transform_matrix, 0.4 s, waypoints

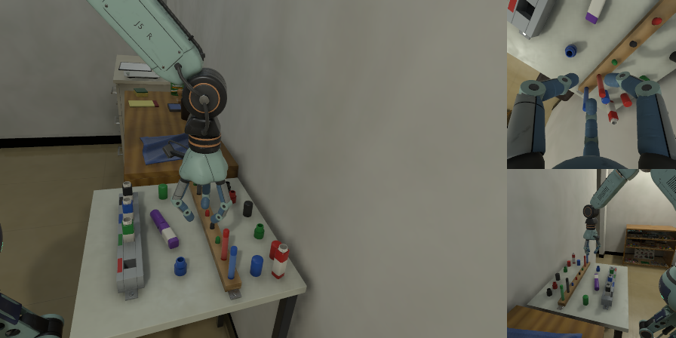R 492 -117 146, 2 1 -100, 98 19 2, 41, tips 0 -29 146, 25 15 146, -25 14 146. Base. Camera 375 -611 519, 36 81 -46, 93 -35 11
matrix: -0.194 0.981 0.018 0.492 0.981 0.194 0.006 -0.117 0.003 0.018 -1.000 0.146; gripper: 0.041; thumb: 0.000 -0.029 0.146; index: 0.025 0.015 0.146; middle: -0.025 0.014 0.146
base: 0.000 0.000 0.000

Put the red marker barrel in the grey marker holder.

matrix: -0.334 0.943 0.010 0.629 0.943 0.334 -0.007 -0.185 -0.010 0.007 -1.000 0.127; gripper: 0.042
